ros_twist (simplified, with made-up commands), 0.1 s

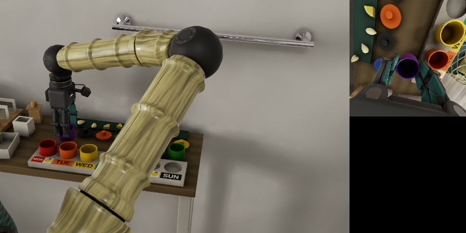R 681 16 74, 1 1 -100, -100 -2 -1, 51. Camera -300 -463 714, 87 11 -49, 16 -99 5

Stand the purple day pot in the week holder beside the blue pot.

twist: {linear: {x: -0.043, y: -0.195, z: 0.072}, angular: {x: 0.00, y: 0.00, z: 0.00}}
gripper: {position: 0.047}
